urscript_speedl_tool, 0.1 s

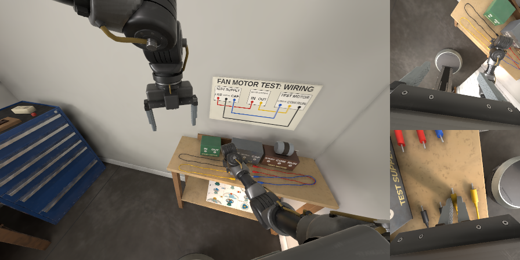R 240 756 466, 25 97 -5, -20 0 -98, 11. L -64 245 318, 0 100 0, 98 0 22, 110. Camera 770, 0 65 76, 100 0 0

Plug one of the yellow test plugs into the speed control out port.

speedl(in_tool([-0.028, -0.040, -0.152, 0.24, 0.09, -0.84]), a=5) # right
rq_move(254) # right
speedl(in_tool([0.000, 0.000, 0.000, 0.00, 0.00, 0.00]), a=5) # left
rq_move(0) # left
